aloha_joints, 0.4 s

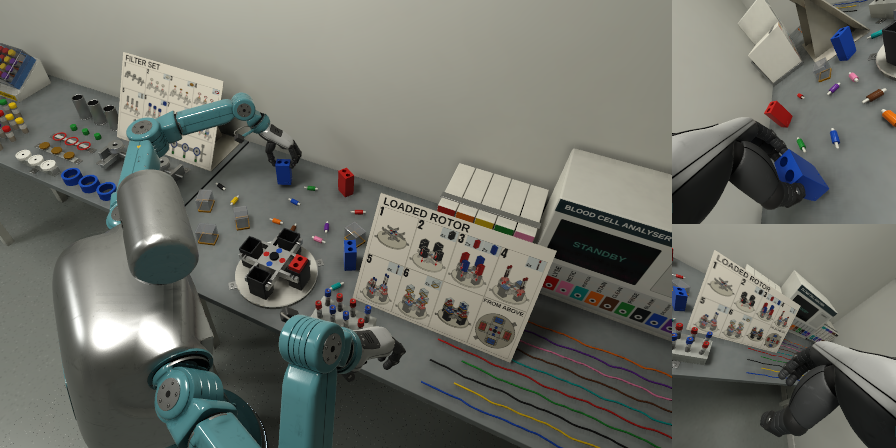R joints 138 77 -66 115 -81 110 -141, 399 -371 311, 0 0 -100, 100 0 0, 51, tips 15 14 124, 21 79 125, 4 80 125. L joints 118 75 -97 85 108 -62 -25, 570 436 94, 0 0 -100, -85 53 0, 39, tips 15 -19 124, 21 -73 125, 4 -74 125. Torso joints 187. Base. Camera 175 -684 1092, 31 60 -74, 89 -46 0
[2.059, 1.301, -1.701, 1.478, 1.881, -1.084, -0.435, 0.41, 0.015, -0.019, 0.124, 0.021, -0.073, 0.125, 0.004, -0.074, 0.125, 2.416, 1.343, -1.157, 2.003, -1.421, 1.911, -2.459, 0.53, 0.015, 0.014, 0.124, 0.021, 0.079, 0.125, 0.004, 0.080, 0.125, 0.187, 0.000, 0.000, 0.000]

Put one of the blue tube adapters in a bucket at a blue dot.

[2.243, 1.269, -1.688, 1.617, 1.887, -1.230, -0.284, 0.25, 0.017, -0.038, 0.121, 0.021, -0.062, 0.122, 0.004, -0.066, 0.123, 2.447, 1.344, -1.188, 2.000, -1.416, 1.908, -2.460, 0.53, 0.015, 0.014, 0.124, 0.022, 0.080, 0.125, 0.004, 0.081, 0.125, 0.186, 0.000, 0.000, 0.000]
